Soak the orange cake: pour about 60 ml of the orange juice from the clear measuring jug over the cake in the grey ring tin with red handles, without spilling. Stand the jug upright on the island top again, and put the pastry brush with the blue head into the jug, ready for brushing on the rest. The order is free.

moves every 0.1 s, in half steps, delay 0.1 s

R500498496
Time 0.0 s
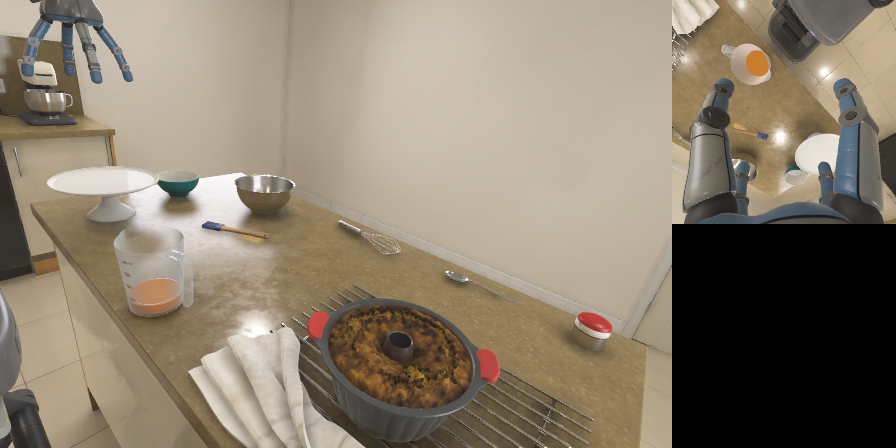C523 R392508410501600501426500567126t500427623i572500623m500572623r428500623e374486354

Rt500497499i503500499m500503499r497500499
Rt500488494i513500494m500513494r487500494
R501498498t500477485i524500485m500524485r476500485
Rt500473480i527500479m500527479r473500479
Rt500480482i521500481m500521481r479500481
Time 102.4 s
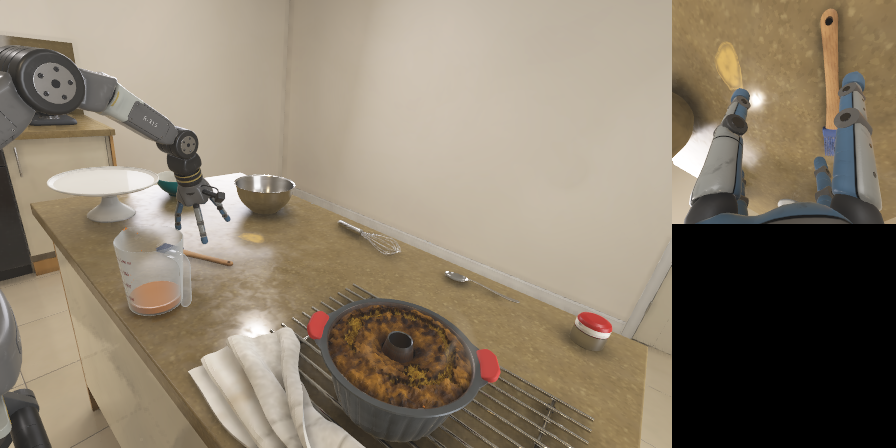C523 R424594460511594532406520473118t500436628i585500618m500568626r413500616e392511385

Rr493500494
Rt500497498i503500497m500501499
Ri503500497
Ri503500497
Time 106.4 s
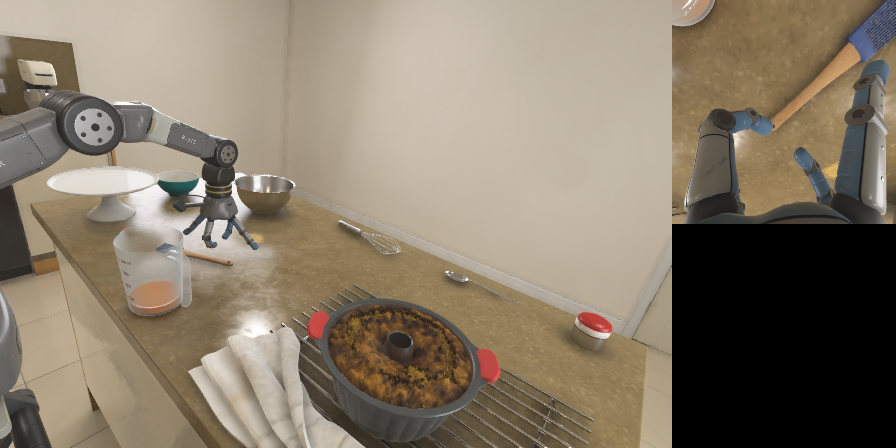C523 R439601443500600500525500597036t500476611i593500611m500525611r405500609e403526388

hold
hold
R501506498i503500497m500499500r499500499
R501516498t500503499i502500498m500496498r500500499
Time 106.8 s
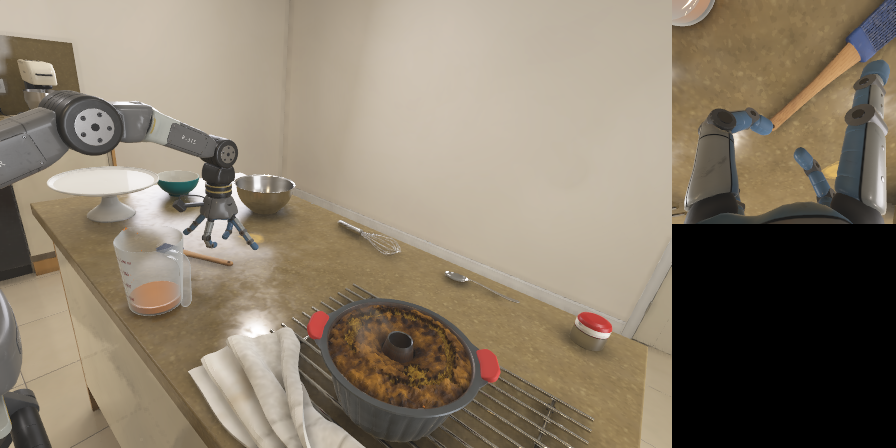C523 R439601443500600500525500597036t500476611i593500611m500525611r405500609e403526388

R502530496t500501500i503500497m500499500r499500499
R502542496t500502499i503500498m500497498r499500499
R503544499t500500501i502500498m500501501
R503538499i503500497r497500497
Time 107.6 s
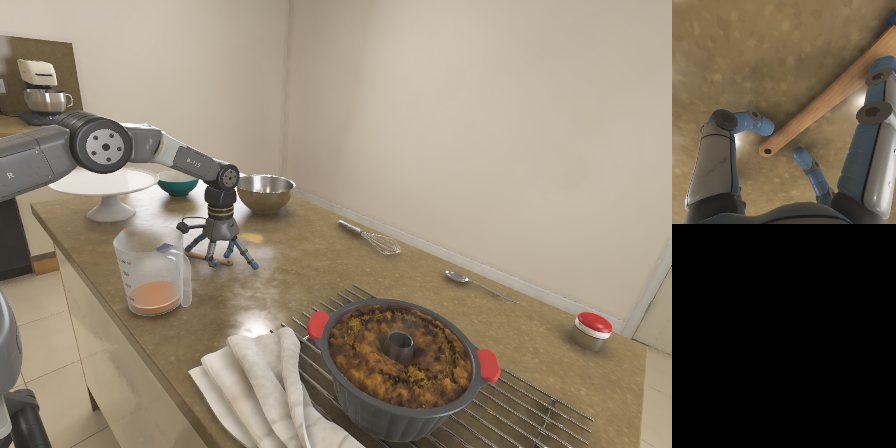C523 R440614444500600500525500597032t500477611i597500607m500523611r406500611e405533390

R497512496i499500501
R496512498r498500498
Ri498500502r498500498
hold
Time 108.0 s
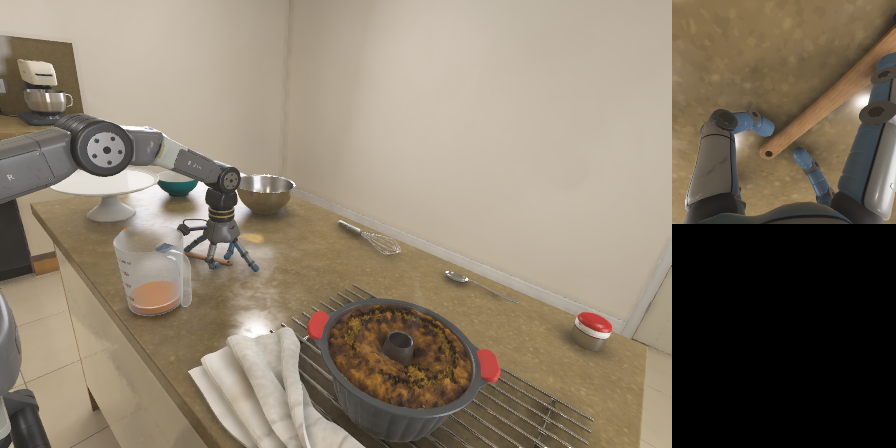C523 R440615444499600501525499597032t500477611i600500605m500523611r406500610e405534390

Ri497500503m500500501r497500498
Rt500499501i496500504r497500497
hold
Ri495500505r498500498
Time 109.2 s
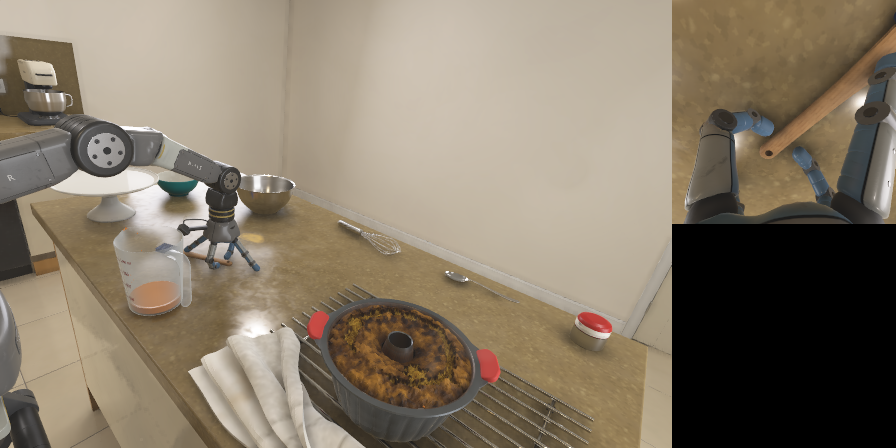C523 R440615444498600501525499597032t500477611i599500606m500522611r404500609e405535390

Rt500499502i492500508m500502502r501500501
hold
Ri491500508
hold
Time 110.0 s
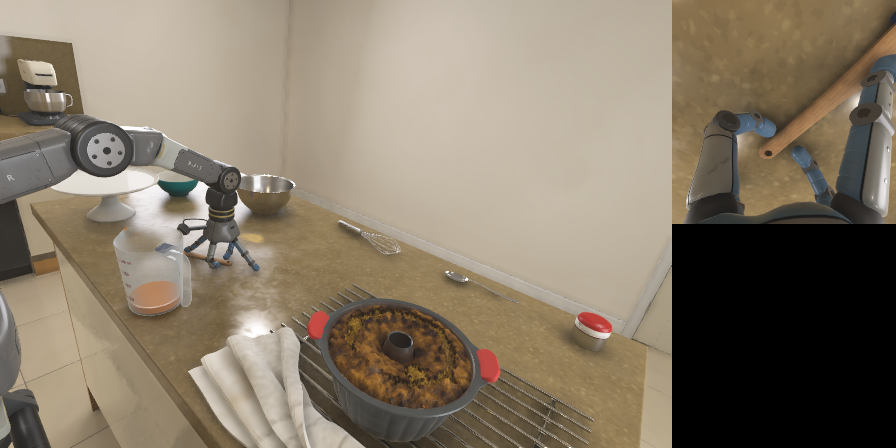C523 R440615444498600501525499597026t500480611i598500607m500520611r404500609e405535390

Rt500503500m500495500
Rt500503500
Rt500498501m500496501
Rm500496501
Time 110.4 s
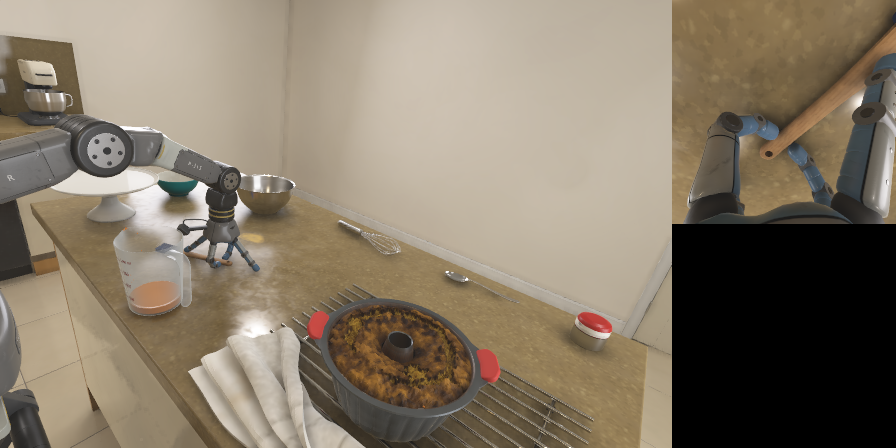C523 R440615444498600501525499597018t500483611i599500606m500515611r404500609e405535390

Rm500496501
Rm500496501
Rm500496501
Rt500501500m500499499
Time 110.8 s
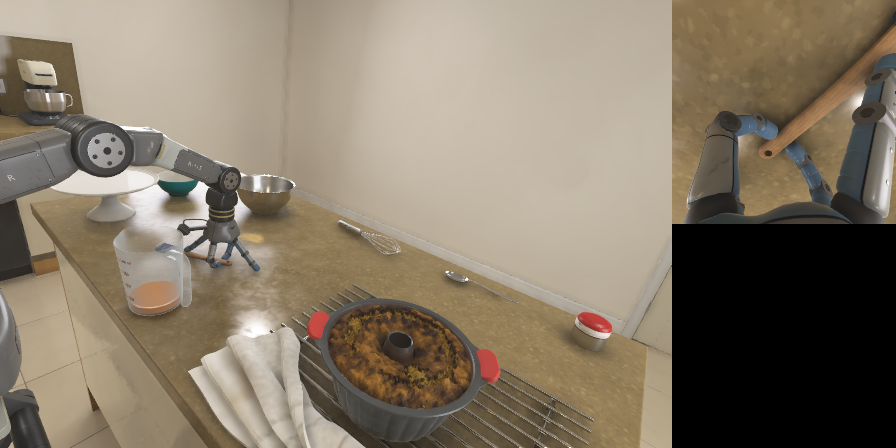C523 R440615444498600501525499597016t500482611i599500606m500511611r404500609e405535390

Rt500505498i495500504m500495496r501500501
Rt500508496i493500507m500490493r504500504
Rt500508495m500489492r507500506
Ri492500507m500488492
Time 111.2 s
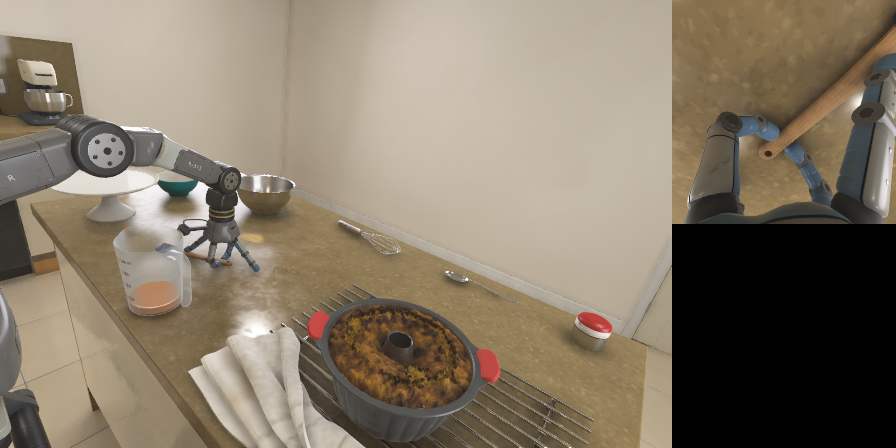C523 R440615444498600501525499597013t500484610i599500606m500510610r404500609e405535390

Rt500507496i493500506
Ri494500506r507500506
Ri495500505
R497508496497500496500
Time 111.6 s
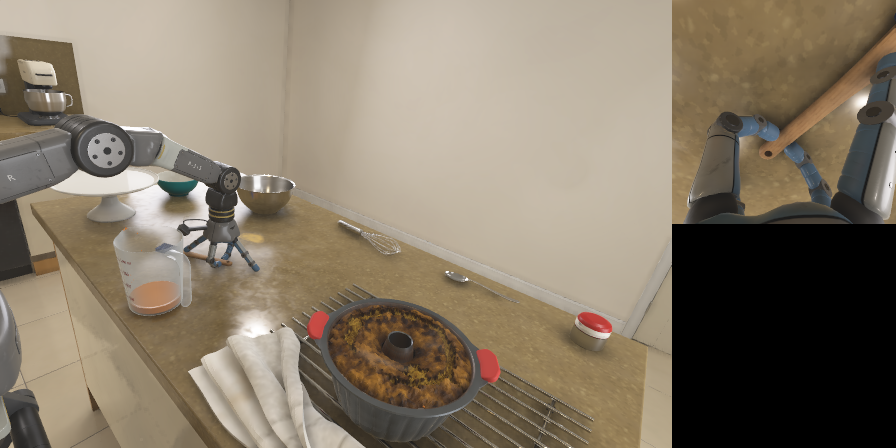C523 R440615444499600501525499597012t500484610i600500605m500510610r405500610e405535390

hold
Ri493500506r507500506
hold
hold
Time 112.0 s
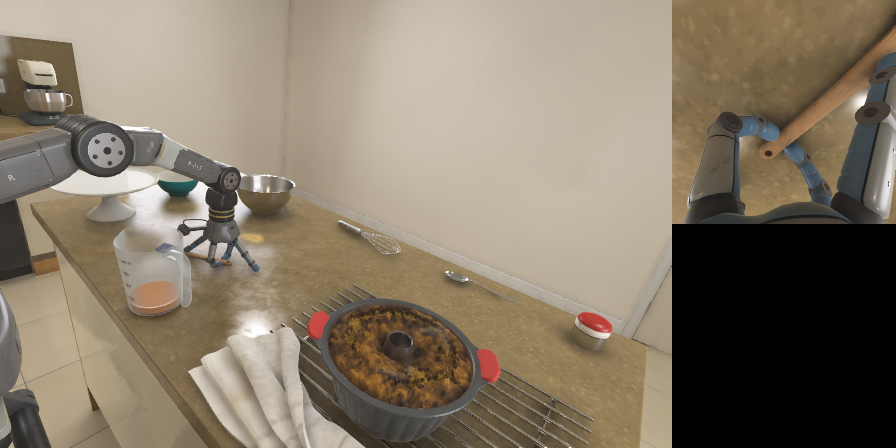C523 R440615444499600501525500597012t500484610i600500605m500510610r405500610e405535390

Ri495500505
R497504496i494500506
R497496496
R497484496i495500505
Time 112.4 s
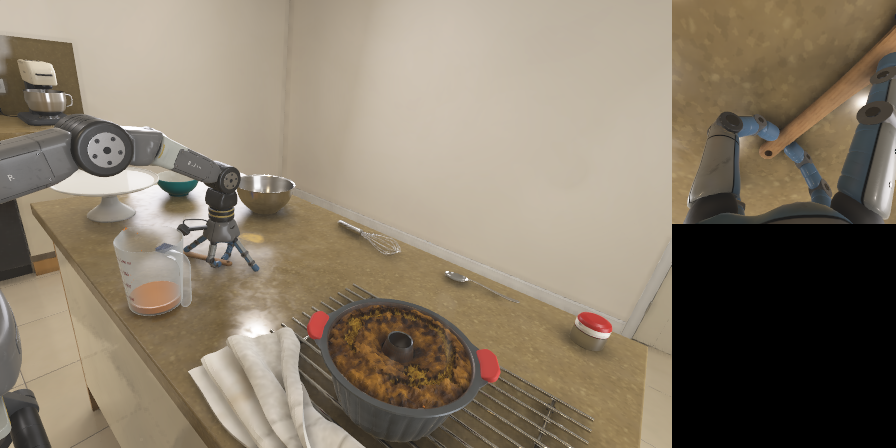C523 R440615444499600501525500597012t500484610i600500605m500510610r406500611e405534390

R497468496i494500506r507500505
R499454497i494500506m500489493r506500504
R501436498i494500505r504500503
R501422498i493500505r505500503
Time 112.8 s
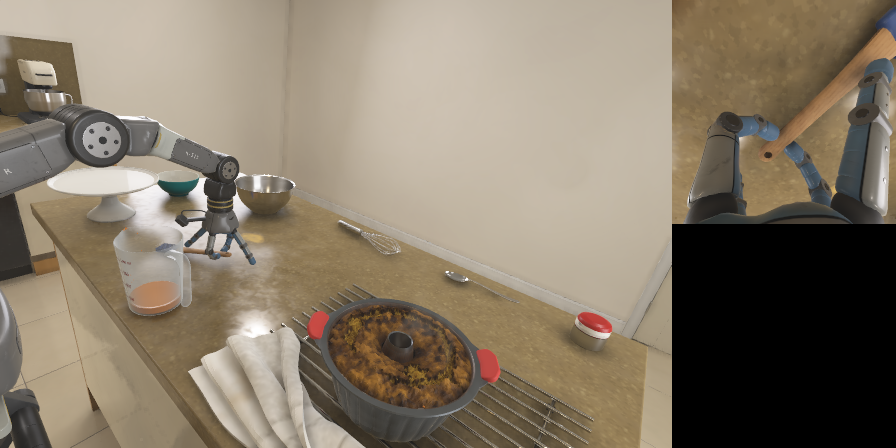C523 R440608444500600500525500597012t500484610i593500611m500510610r414500617e404531390

R499412497t500508495i492500506r504500502
R497406494m500489492r501500501
R494402490r502500501
R491400486
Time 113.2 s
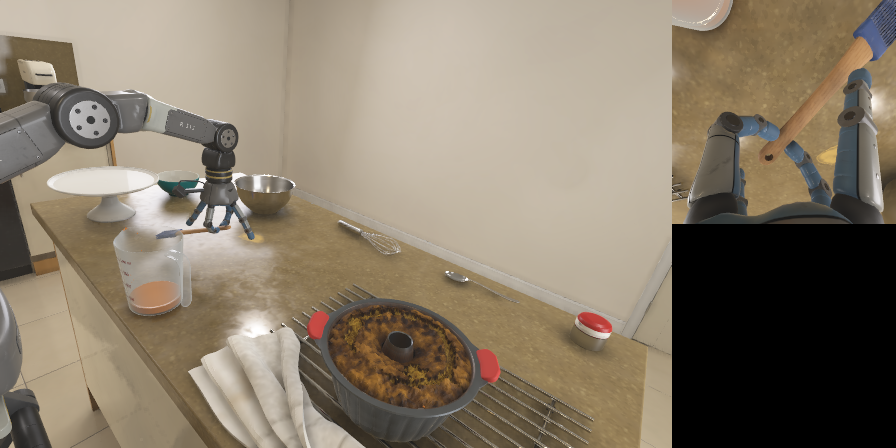C523 R439589443500600500525500597012t500484610i584500618m500510610r417500619e402523387

R491408484r501500500
R491420482r501500500
R492440485r502500501
R495458488
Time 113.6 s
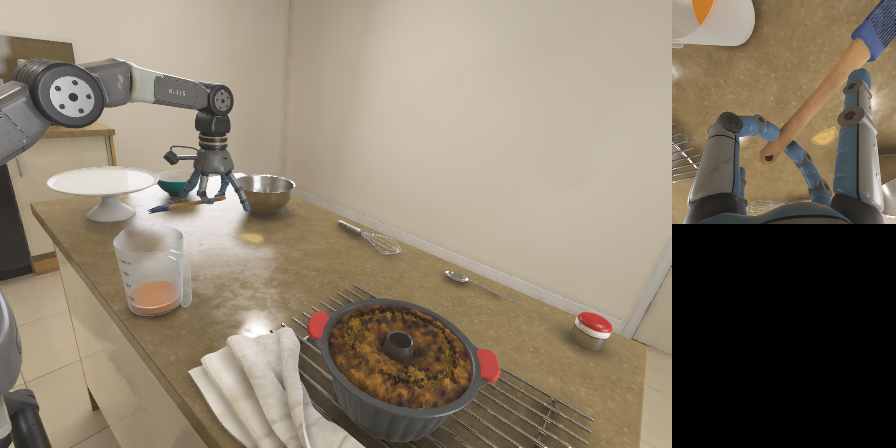C523 R437571440500600500525500597012t500484610i584500618m500510610r420500620e400515383

R497476494r503500502
hold
hold
Rr499500499
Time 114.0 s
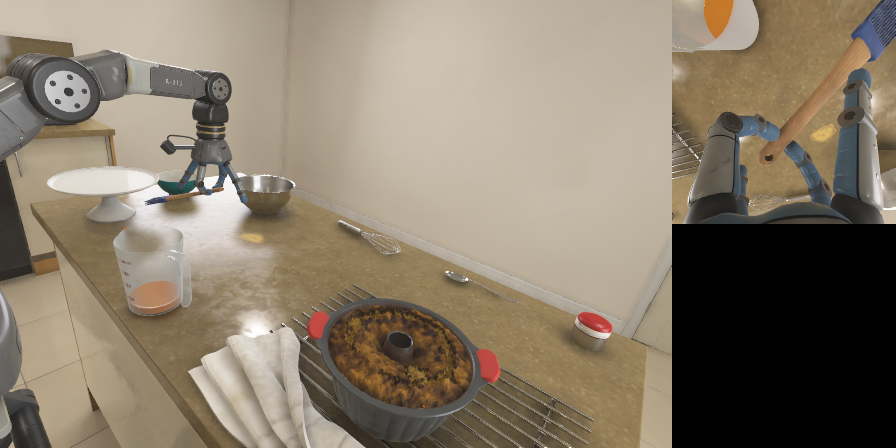C523 R437567440500600500525500597012t500484610i584500618m500510610r423500622e399513383

hold
R500498496
Rt500507496r501500500
hold
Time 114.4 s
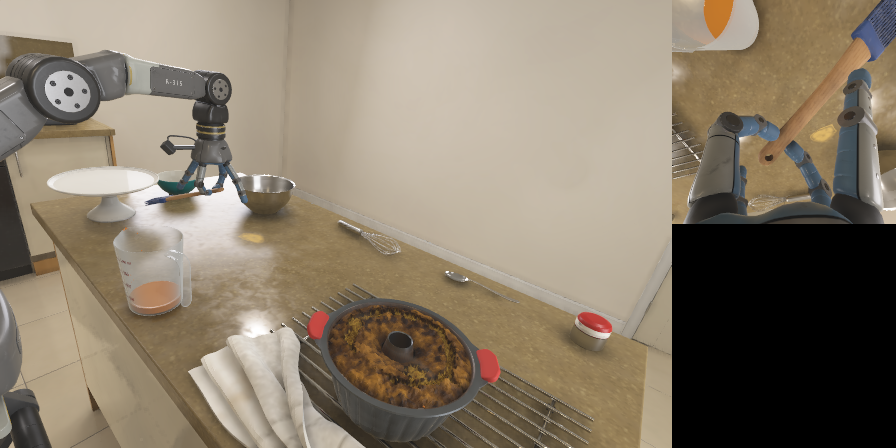C523 R437567440500600500525500597012t500484610i584500618m500510610r422500621e399513383

Rr503500501
hold
hold
hold
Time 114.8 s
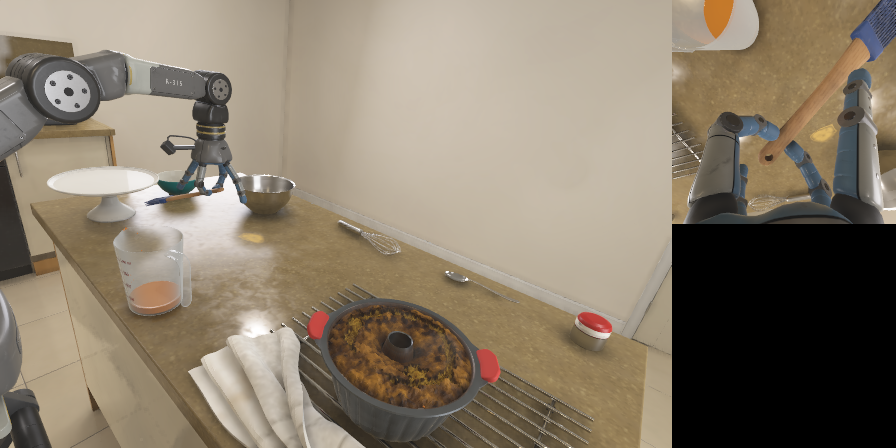C523 R437567440500600500525500597012t500484610i584500618m500510610r425500622e399513383

hold
hold
hold
hold
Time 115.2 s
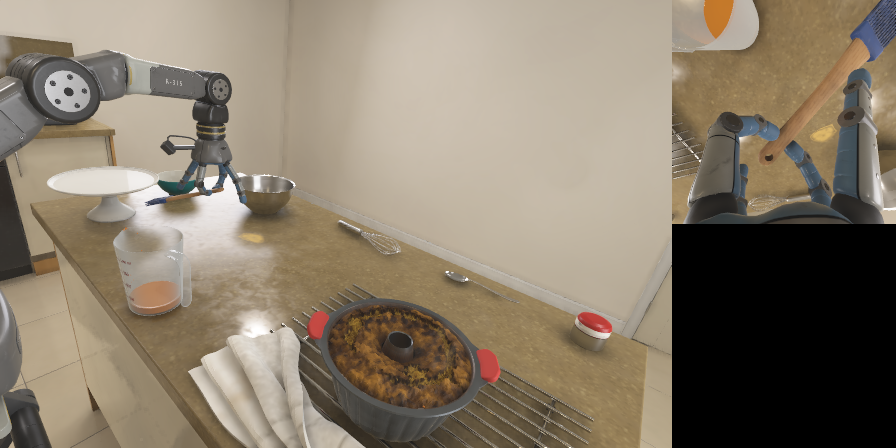C523 R437567440500600500525500597012t500484610i584500618m500510610r425500622e399513383

hold
hold
hold
hold
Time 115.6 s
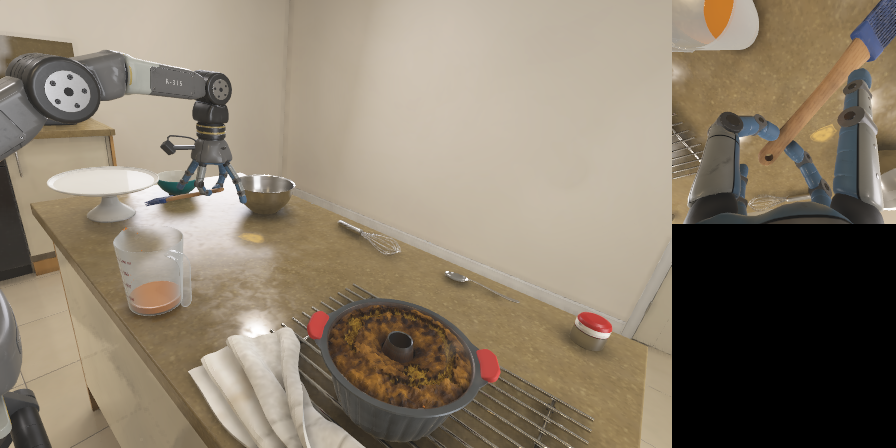C523 R437567440500600500525500597012t500484610i584500618m500510610r425500622e399513383

hold
hold
hold
hold
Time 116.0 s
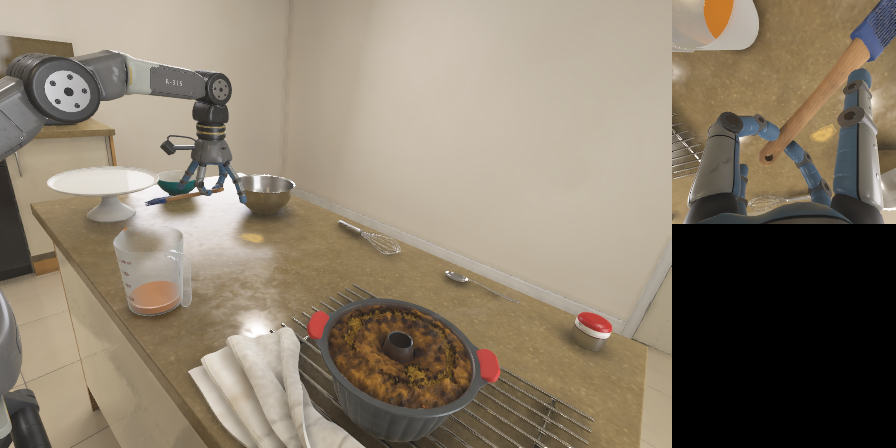C523 R437567440500600500525500597012t500484610i584500618m500510610r425500622e399513383

hold
hold
hold
hold
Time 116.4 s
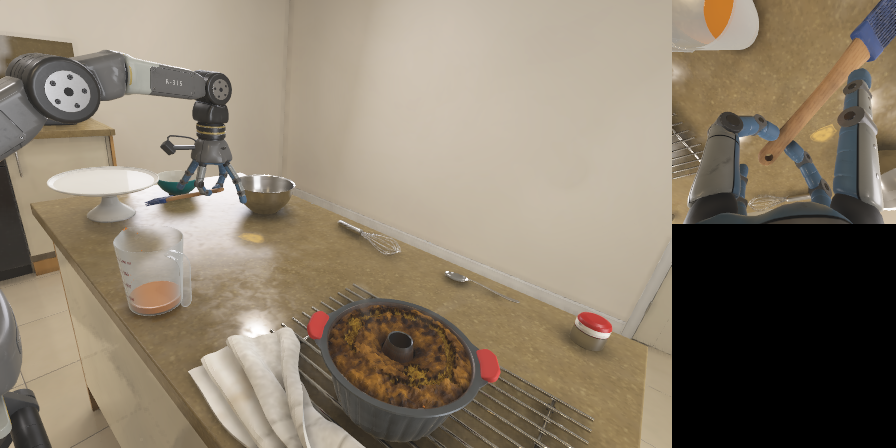C523 R437567440500600500525500597012t500484610i584500618m500510610r425500622e399513383

hold
hold
hold
hold
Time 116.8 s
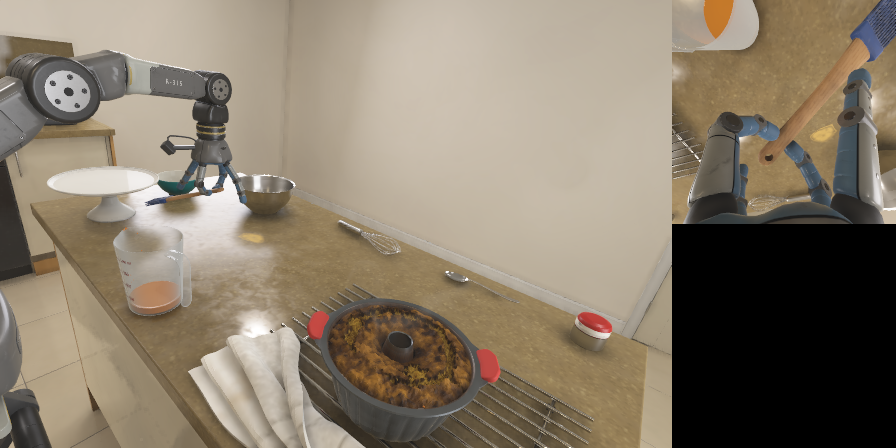C523 R437567440500600500525500597012t500484610i584500618m500510610r425500622e399513383

hold
hold
hold
hold
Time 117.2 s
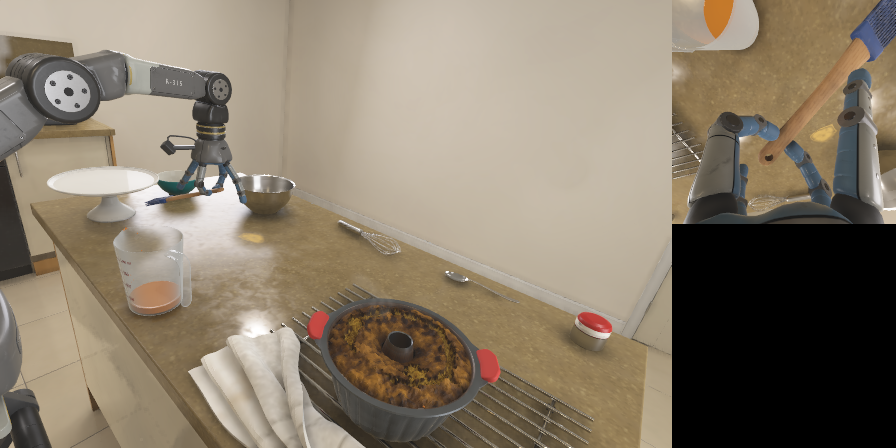C523 R437567440500600500525500597012t500484610i584500618m500510610r425500622e399513383

R500490491499500497500
R499482484499500493500
R496468473499500486500
R495456463497500480500
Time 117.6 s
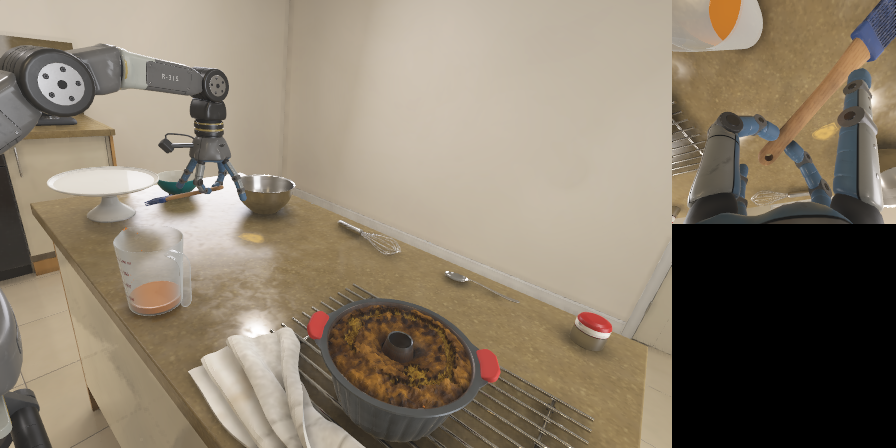C523 R437565438504600499525500597012t500484610i584500618m500510610r425500622e398511381

R493444453493498474500
R493434444491500470500
R492428439491500466500
R491428436492500464500
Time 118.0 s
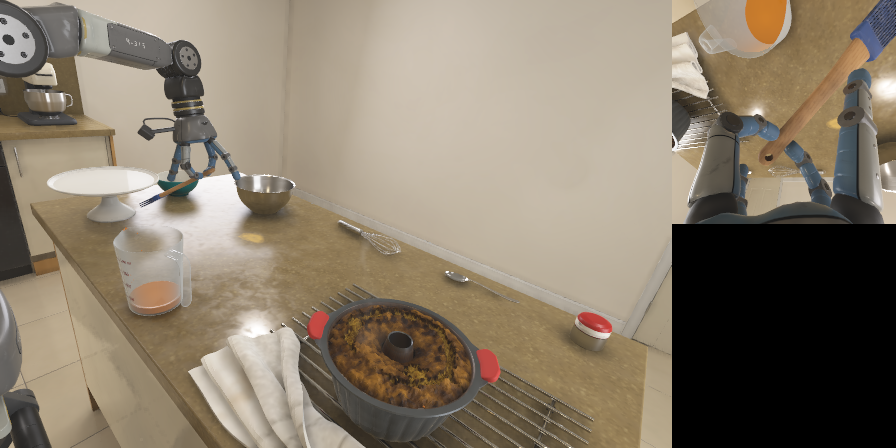C523 R436553428524597495524499597012t500484610i584500618m500510610r425500622e390498373

R492434434490500463500
R493440435490500463500
R492448437490500463500
R492456437491500466500
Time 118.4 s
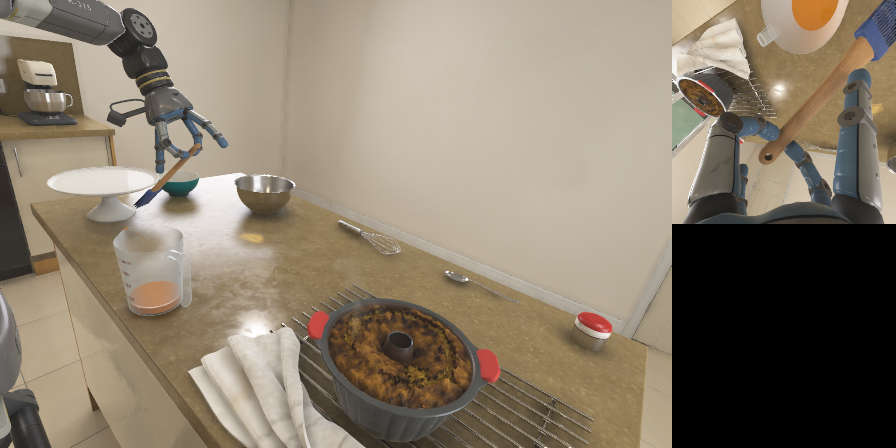C523 R435540414550586490524498597012t500484610i584500618m500510610r425500622e380488360

R492466437491500466500
R493472440491500466500
R495478450493500471500
R496484460493500478500
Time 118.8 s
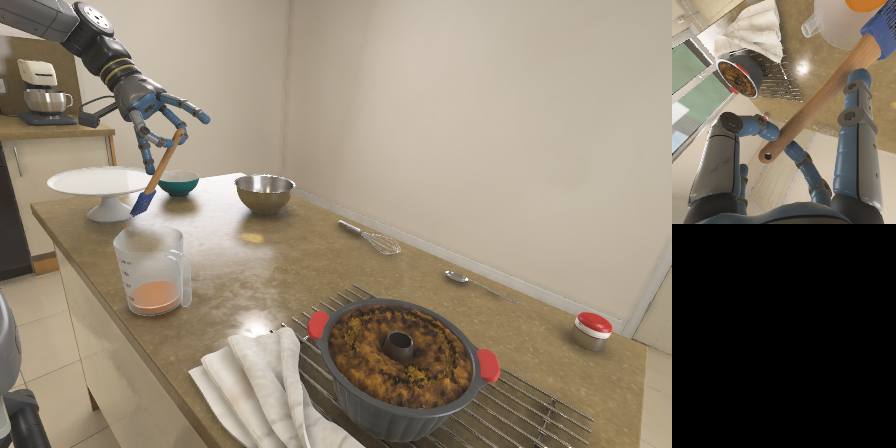C523 R434533402570570485523498597012t500484610i584500618m500510610r425500622e373484348

R498490470497502485500
R499494481498502490500
R498498490
R500498496498500499500
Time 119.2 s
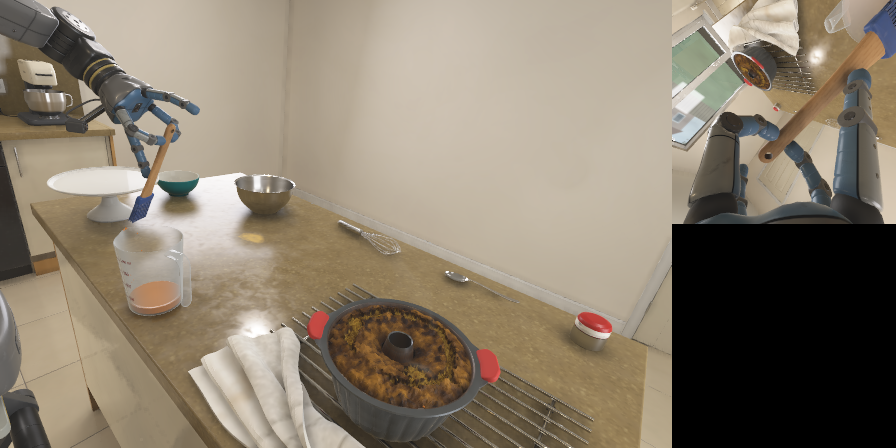C523 R434531396577562483523498597012t500484610i584500618m500510610r425500622e370483342

hold
hold
hold
hold
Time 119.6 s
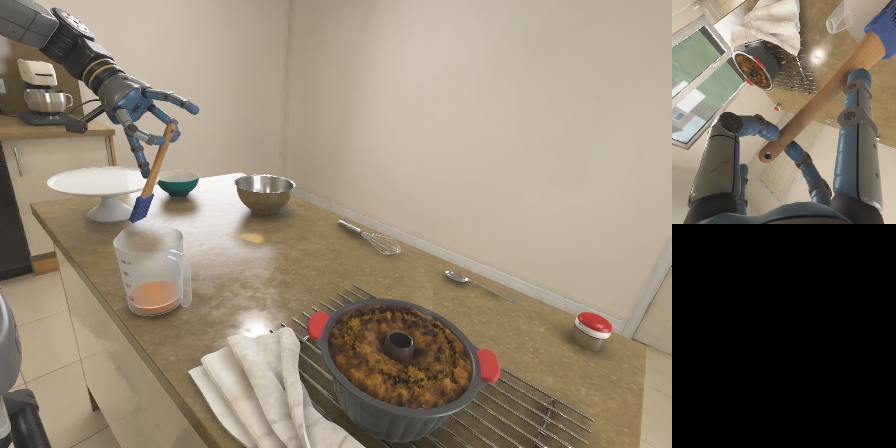C523 R434531396577562483523498597012t500484610i584500618m500510610r425500622e370483342

hold
R502500496
hold
hold
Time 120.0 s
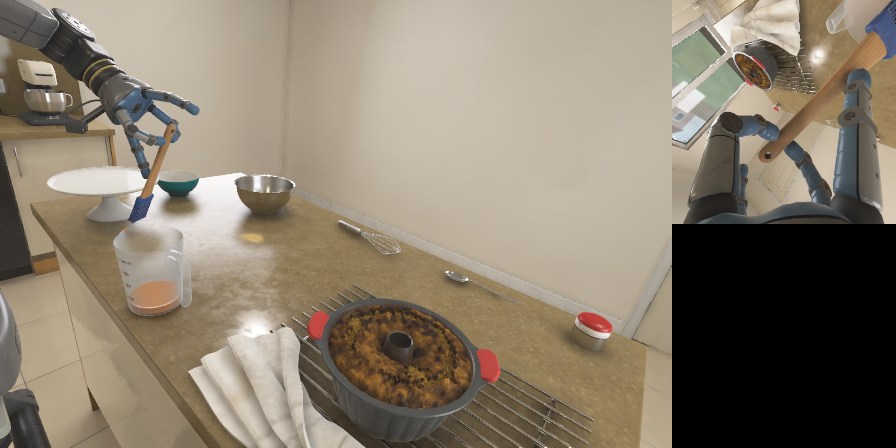C523 R434531396577562483523498597012t500484610i584500618m500510610r425500622e370483342

hold
hold
hold
hold
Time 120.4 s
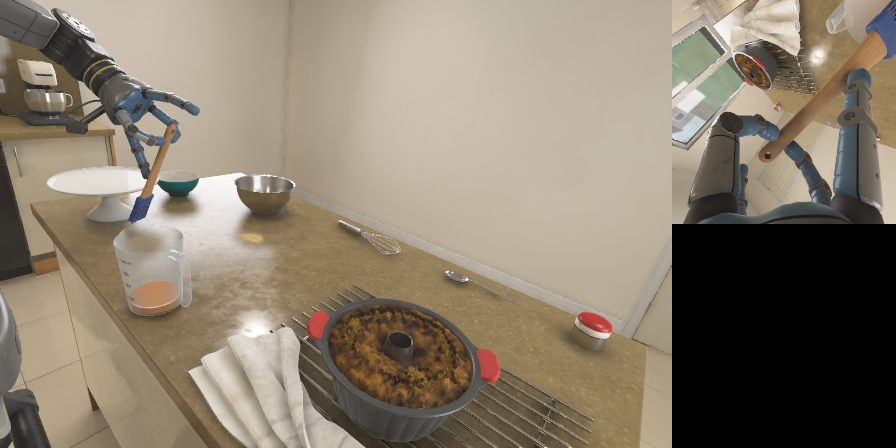C523 R434531396577562483523498597012t500484610i584500618m500510610r425500622e370483342

hold
hold
hold
hold
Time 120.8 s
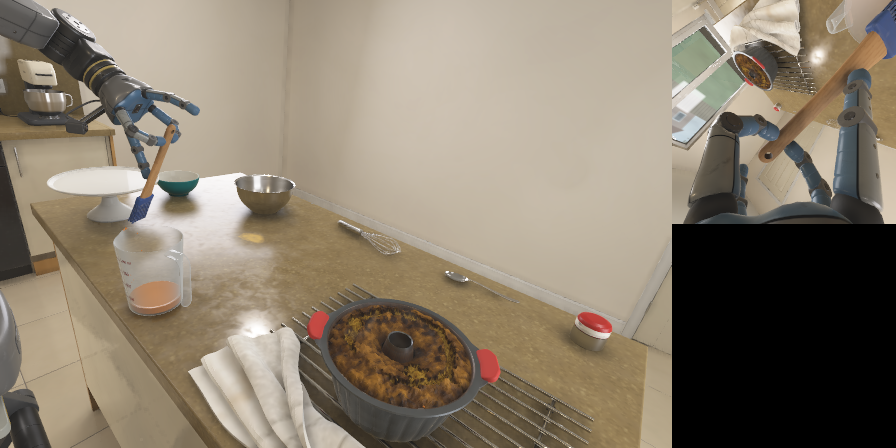C523 R434531396577562483523498597012t500484610i584500618m500510610r425500622e370483342

hold
hold
hold
hold
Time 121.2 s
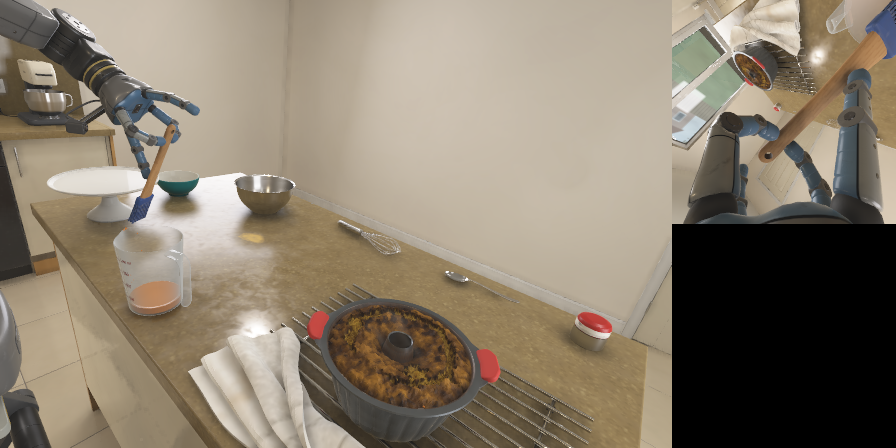C523 R434531396577562483523498597012t500484610i584500618m500510610r425500622e370483342

hold
hold
hold
hold
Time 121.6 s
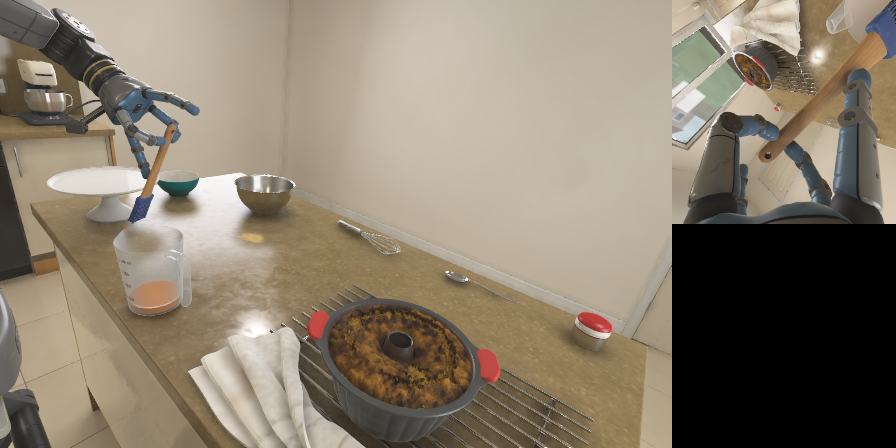C523 R434531396577562483523498597012t500484610i584500618m500510610r425500622e370483342

hold
hold
hold
hold
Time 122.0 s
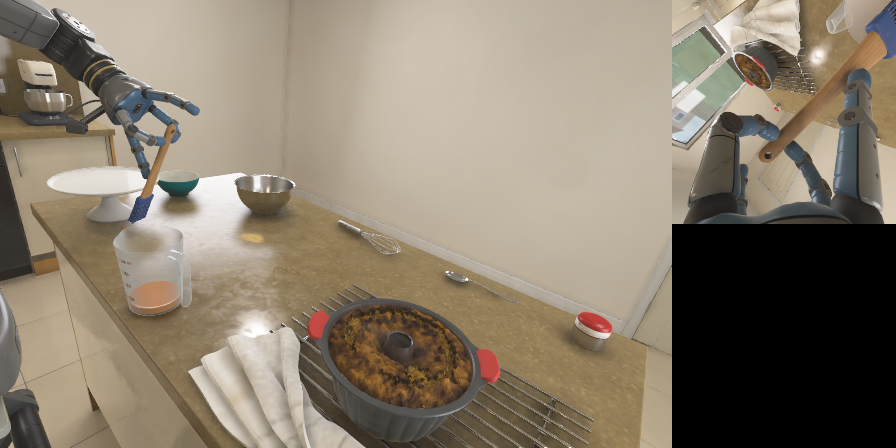C523 R434531396577562483523498597012t500484610i584500618m500510610r425500622e370483342

hold
hold
hold
hold
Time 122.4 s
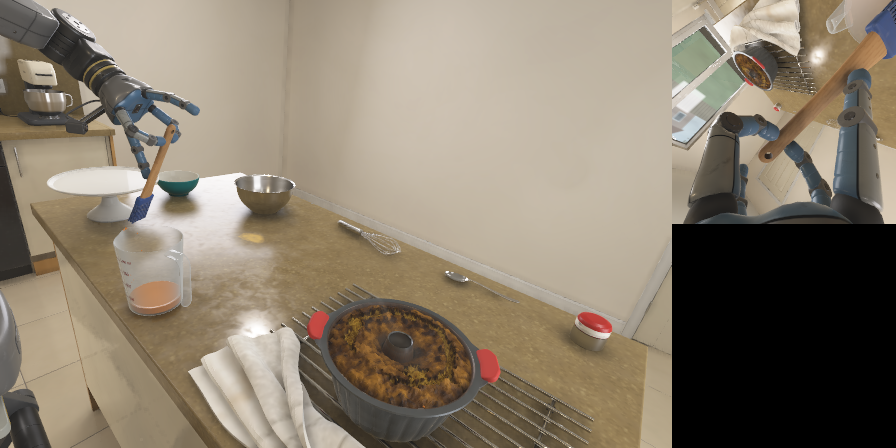C523 R434531396577562483523498597012t500484610i584500618m500510610r425500622e370483342

hold
hold
hold
hold
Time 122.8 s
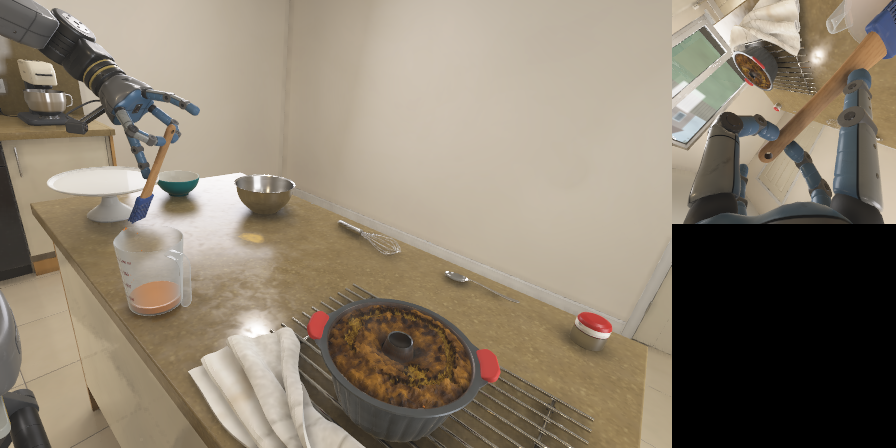C523 R434531396577562483523498597012t500484610i584500618m500510610r425500622e370483342

hold
hold
R499504497499500497500
R499512497498500492500
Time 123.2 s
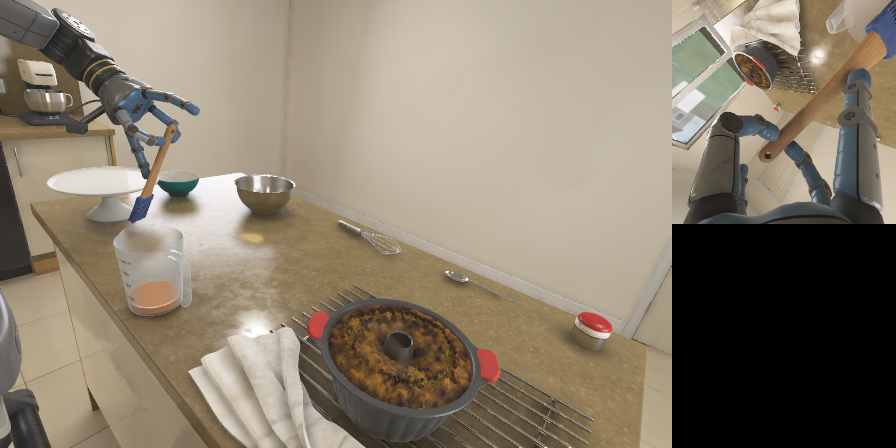C523 R434531396577561483523498597012t500484610i584500618m500510610r425500622e370483342

R498526499495500488500
R496542498496500486500
R499560497497500489500
R499570497497500494500
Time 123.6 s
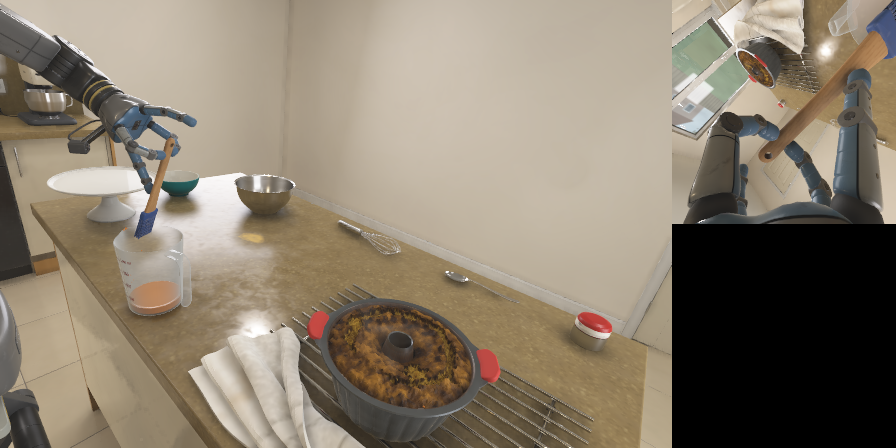C523 R433538396582554481523499597012t500484610i584500618m500510610r425500622e371483345

R499576497
R499580497
R500578496
R500572496
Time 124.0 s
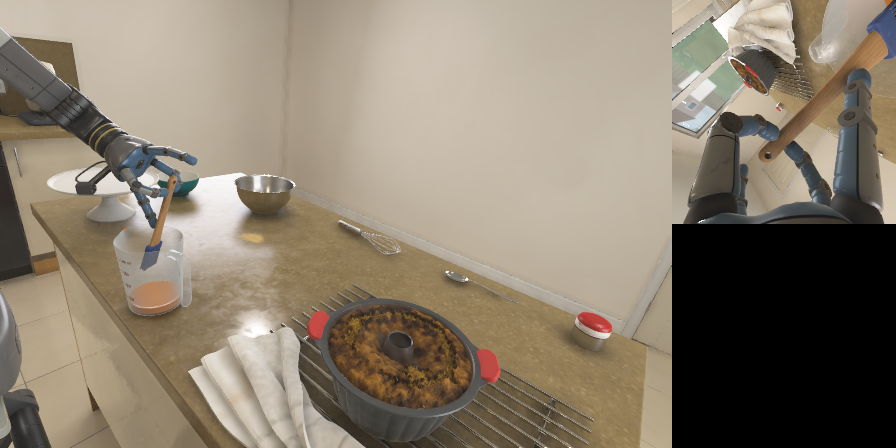C523 R433555397583552480523500597012t500484610i584500618m500510610r425500622e372485353

R500562496
R500550496
R499534497
R499524497
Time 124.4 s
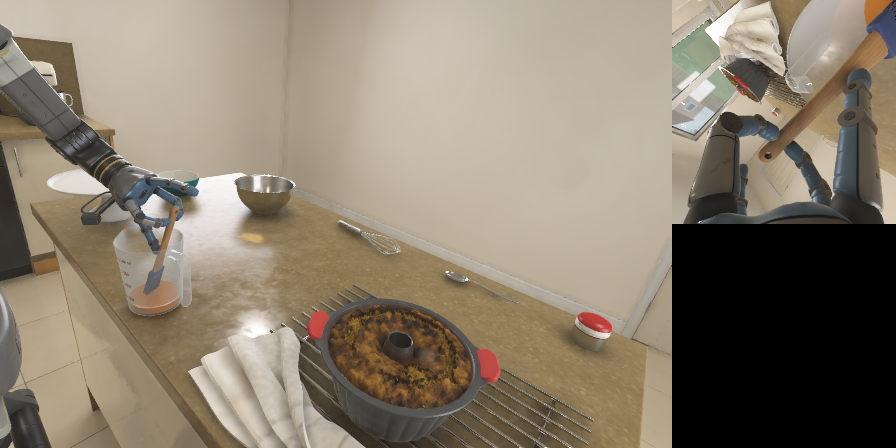C523 R433568396583552480523500597012t500484610i584500618m500510610r425500622e375489362

R499512497
R502506496
hold
hold
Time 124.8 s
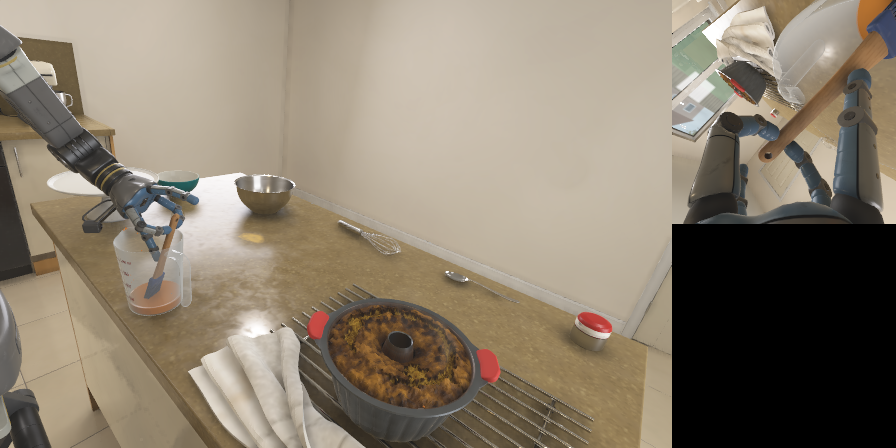C523 R433571397583552480523500597012t500484610i584500618m500510610r425500622e375490365

R499498497
hold
hold
hold
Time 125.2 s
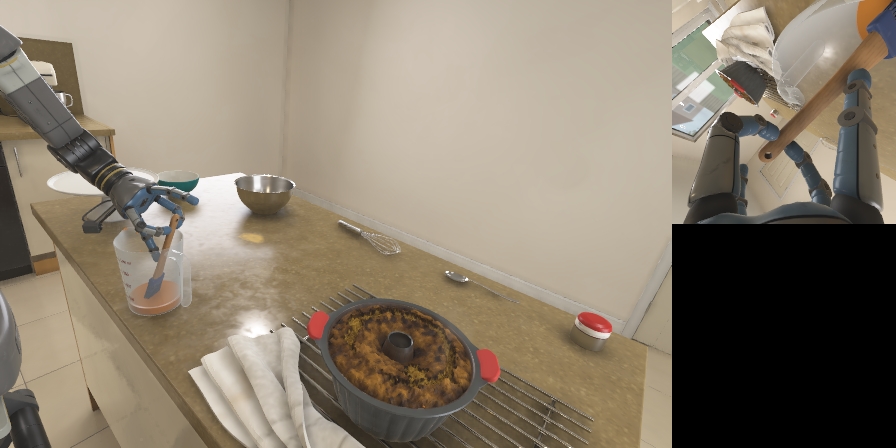C523 R433571397583552480523500597012t500484610i584500618m500510610r425500622e375490365

hold
hold
R501498498501500498500t500505497m500492495
Rt500502499m500497499
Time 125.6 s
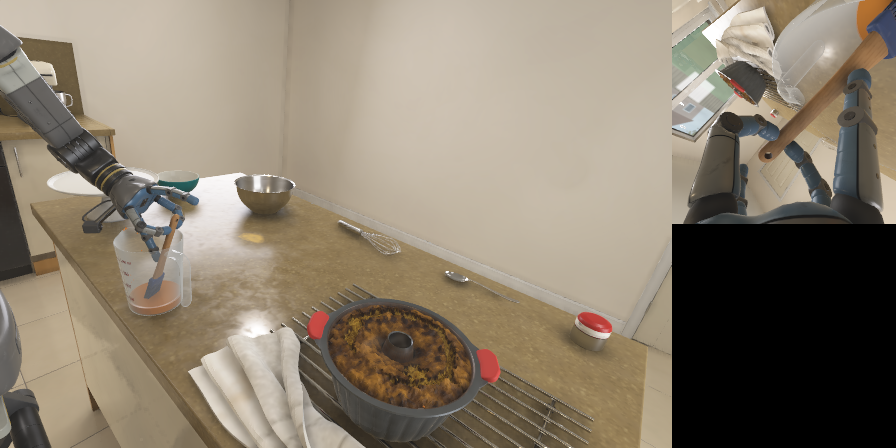C523 R433571397583552480523500597012t500484610i584500618m500510610r425500622e375490365

R500498496t500499500m500501500
Rt500497500m500503500
Rt500495500i501500499m500506499r499500499
Rt500484502i506500496m500519499r490500495
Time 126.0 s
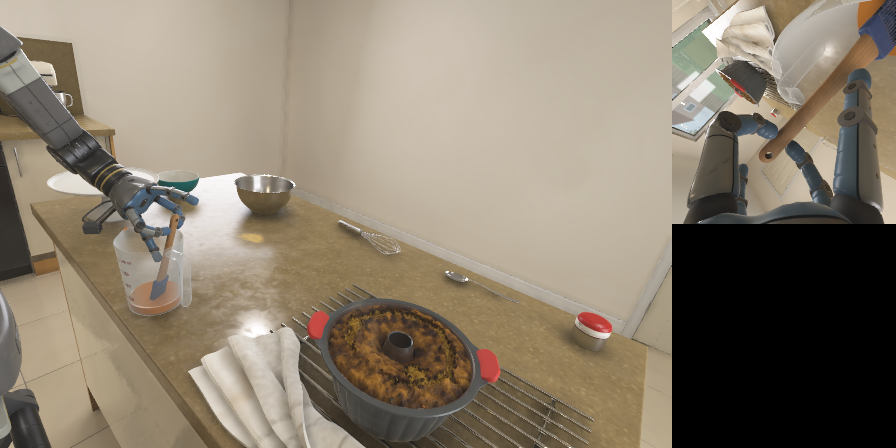C523 R433571396583551480523500597017t500482611i584500618m500512611r425500622e375490365

Rt500488500i508500494m500516500r486500492
Rt500495500i507500495r488500493
Rr490500493
Ri507500494r493500495
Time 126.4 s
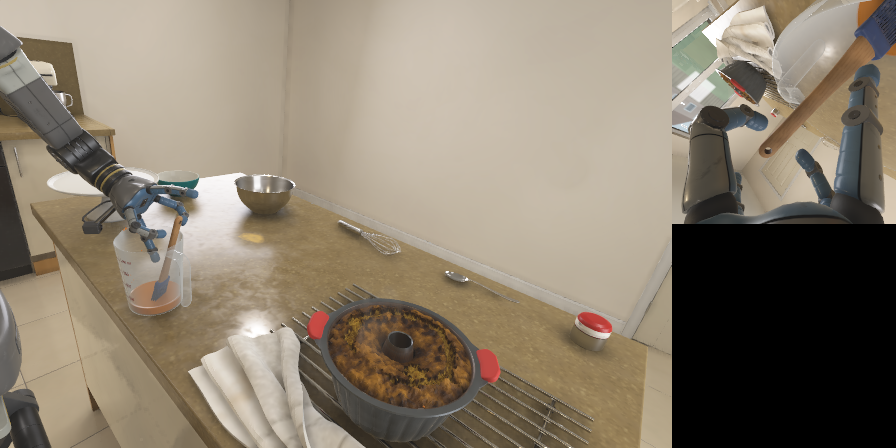C523 R433571396583552480523500597044t500470611i590500614m500528611r412500615e375490365

Rr494500496
Ri503500497r496500497
Ri503500497r497500498
Ri503500497
